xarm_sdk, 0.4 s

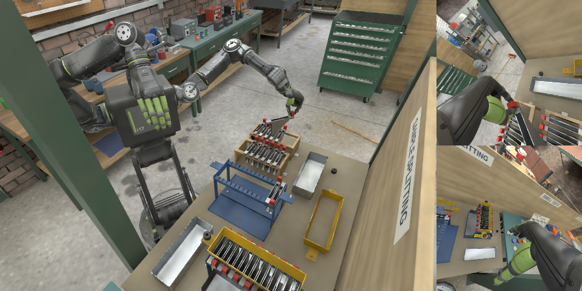R 427 10 625, 0 0 -100, 100 0 0, 96, tips 15 -12 123, 21 106 124, 4 106 125, -13 107 122, -28 104 102. L 309 656 340, -1 0 -100, -26 -97 0, 4, tips 15 -32 124, 16 -56 125, 7 -45 63, -10 -42 56, -22 -41 51. Base. Camera 1046 -87 1024, -68 31 -67, 45 89 -5
right.set_servo_cartesian([426.6, 10.0, 624.9, -179.9, 0.1, 90.0])
right.set_gripper_position(850)
right.move_thumb(15.0, -12.0, 123.1)
right.move_index(21.1, 105.6, 124.2)
right.move_middle(4.0, 106.3, 125.3)
right.move_ring(-12.5, 106.7, 121.6)
right.move_little(-28.1, 104.4, 102.2)
left.set_servo_cartesian([309.0, 655.8, 340.2, -180.0, 0.3, -15.0])
left.set_gripper_position(34)
left.move_thumb(14.8, -31.6, 124.4)
left.move_index(16.0, -56.0, 125.4)
left.move_middle(6.8, -45.0, 62.9)
left.move_ring(-9.8, -41.9, 56.3)
left.move_little(-21.6, -41.4, 51.0)
base.move(0.0, 0.0, 0.0)

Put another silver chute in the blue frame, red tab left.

right.set_servo_cartesian([426.8, 9.7, 624.8, -180.0, 0.2, 90.0])
left.set_servo_cartesian([371.5, 588.2, 353.2, -180.1, -0.3, -40.9])
left.set_gripper_position(0)
left.move_thumb(16.1, -43.7, 121.3)
left.move_index(17.9, -46.7, 122.5)
left.move_ring(-10.0, -41.8, 56.4)
left.move_little(-20.9, -40.6, 51.6)
base.move(0.0, 0.1, 0.0)
